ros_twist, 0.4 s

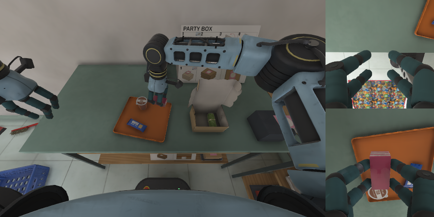R 459 19 113, 0 1 -100, -95 32 0, 24, tips 19 -19 130, 19 21 131, -19 21 131, -19 -19 131. L 332 369 211, 0 -1 -100, 0 -100 1, 26, tips 19 21 131, 19 -21 131, -19 -21 131, -19 21 131. Base. Head 0 54. Camera 126 3 511, 58 0 -81, 0 -100 0

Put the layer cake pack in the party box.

right_twist: {linear: {x: -0.158, y: -0.049, z: 0.077}, angular: {x: 0.05, y: 0.03, z: -0.36}}
right_gripper: {position: 0.009}
right_thumb: {thumb_x: 0.000, thumb_y: 0.000, thumb_z: 0.000}
right_index: {index_x: 0.000, index_y: 0.000, index_z: 0.000}
right_middle: {middle_x: 0.000, middle_y: 0.000, middle_z: 0.000}
right_ring: {ring_x: 0.000, ring_y: 0.000, ring_z: 0.000}
left_twist: {linear: {x: 0.000, y: 0.000, z: 0.000}, angular: {x: 0.00, y: 0.00, z: 0.00}}
left_gripper: {position: 0.026}
left_thumb: {thumb_x: 0.000, thumb_y: 0.000, thumb_z: 0.000}
left_index: {index_x: 0.000, index_y: 0.000, index_z: 0.000}
left_middle: {middle_x: 0.000, middle_y: 0.000, middle_z: 0.000}
left_ring: {ring_x: 0.000, ring_y: 0.000, ring_z: 0.000}
cmd_vel: {linear: {x: 0.000, y: 0.000}, angular: {z: 0.000}}
head: {pan: 0.00, tilt: 0.00}
